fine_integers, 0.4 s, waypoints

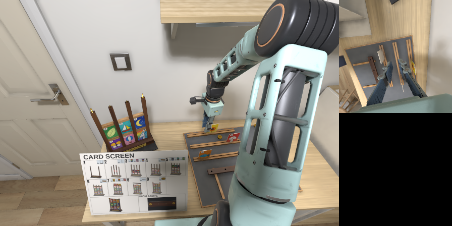R 507 -78 197, 0 0 -100, 99 16 0, 22. Base. Camera 0 131 830, 69 -4 -72, -5 -100 0
50721,-7842,19695,20331,23943,-79,2214,0,0,0

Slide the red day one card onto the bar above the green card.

52441,-22924,15811,21051,23255,-23,2215,-1,-9,-1
